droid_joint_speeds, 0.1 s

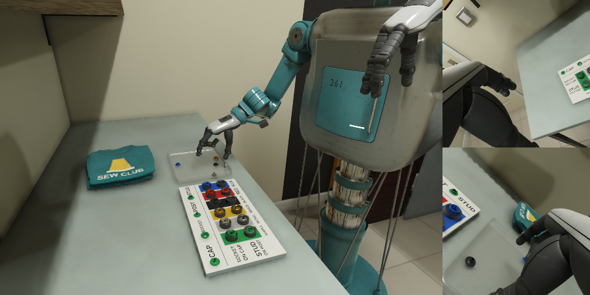R joints 8 28 -27 128 -14 -80 51, 454 -231 59, 26 -7 -96, 93 -25 27, 54, tips 15 -1 124, 15 94 125, 6 43 74. L joints 90 55 -48 136 77 -109 70, 398 221 350, 0 0 -100, -100 0 0, 96, tips 15 12 123, 21 -106 124, 4 -106 125. Torso joints 326. Base. Camera 866 431 429, -51 -76 -41, -83 56 0

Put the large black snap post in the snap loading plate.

[-0.03, -0.01, -0.01, -0.10, -0.03, 0.11, 0.04, 0.43, 0.000, 0.000, 0.000, 0.000, 0.000, 0.000, 0.000, 0.000, 0.000, 0.00, -0.01, 0.00, 0.00, 0.00, -0.01, 0.01, 0.00, 0.000, 0.000, 0.000, 0.000, 0.000, 0.000, 0.000, 0.000, 0.000, 0.000, 0.000, 0.000, 0.00]
